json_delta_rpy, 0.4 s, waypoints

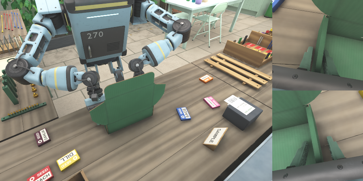R 540 -149 27, 54 1 -84, 7 -100 3, 46. L 522 85 28, 55 3 -83, 6 -100 0, 25. Base. Camera 1037 -189 634, -69 29 -66, 39 92 0

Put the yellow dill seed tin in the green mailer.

{"right": {"position": {"x": -13.4, "y": 23.3, "z": 90.5}, "rotation": {"roll": -0.7, "pitch": 24.8, "yaw": -1.6}}, "left": {"position": {"x": -8.6, "y": -23.6, "z": 88.3}, "rotation": {"roll": -1.7, "pitch": 25.2, "yaw": -0.7}, "grip": 0.42}, "base": {"forward": 0.1, "left": 0.1, "turn_left": 0.0}}
